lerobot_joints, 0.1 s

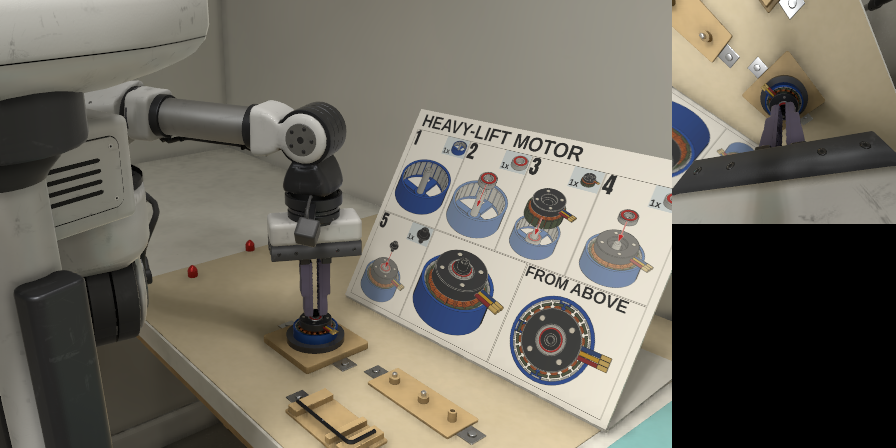R joints -66 104 76 139 71 88 -121, 541 -36 922, 0 0 -100, -73 69 0, 7. Torso joints 571. Base. Camera -76 -526 1332, 75 56 -36, 59 -80 0
{"j1.pos": -65.8, "j2.pos": 103.5, "j3.pos": 76.4, "j4.pos": 139.2, "j5.pos": 70.9, "j6.pos": 88.2, "j7.pos": -121.3, "grip.pos": 6, "t1.pos": 570.9, "forward.pos": 0.0, "left.pos": 0.0, "turn_left.pos": 0.0}

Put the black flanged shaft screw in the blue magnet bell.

{"j1.pos": -64.6, "j2.pos": 99.0, "j3.pos": 75.1, "j4.pos": 139.5, "j5.pos": 73.2, "j6.pos": 92.6, "j7.pos": -92.1, "grip.pos": 0, "t1.pos": 571.7, "forward.pos": 0.0, "left.pos": 0.0, "turn_left.pos": 0.0}
